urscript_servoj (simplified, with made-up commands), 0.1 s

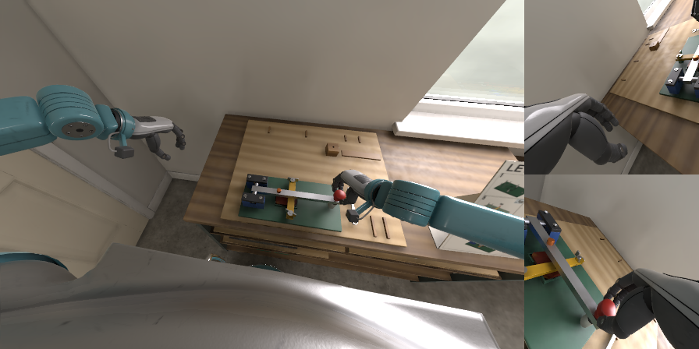R joints 56 60 -81 133 22 -66 66, 400 -186 103, 3 0 -100, 96 27 3, 24, tips 16 26 124, 25 66 125, 5 64 125. L joints 100 88 -105 131 63 -48 33, 410 321 200, 0 0 -100, -94 34 0, 33, tips 15 -23 124, 23 -70 126, 7 -71 126. Torso joints 328. Base. Camera 128 12 590, 53 9 -84, 17 -99 0
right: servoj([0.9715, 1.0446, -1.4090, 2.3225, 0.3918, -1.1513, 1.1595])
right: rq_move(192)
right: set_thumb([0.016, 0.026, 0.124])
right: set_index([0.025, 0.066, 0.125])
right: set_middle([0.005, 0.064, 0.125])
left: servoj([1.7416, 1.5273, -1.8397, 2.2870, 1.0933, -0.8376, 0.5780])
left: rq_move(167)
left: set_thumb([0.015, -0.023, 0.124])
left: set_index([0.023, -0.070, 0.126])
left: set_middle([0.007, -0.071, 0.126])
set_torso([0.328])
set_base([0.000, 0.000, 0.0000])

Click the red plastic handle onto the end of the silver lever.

right: servoj([0.9579, 1.0352, -1.4170, 2.3027, 0.3746, -1.1415, 1.1625])
right: rq_move(231)
right: set_thumb([0.020, 0.061, 0.110])
right: set_index([0.022, 0.050, 0.120])
right: set_middle([0.005, 0.048, 0.118])
left: servoj([1.7424, 1.5232, -1.8388, 2.2832, 1.0963, -0.8390, 0.5772])
left: set_thumb([0.015, -0.022, 0.124])
set_base([0.000, 0.000, 0.0001])
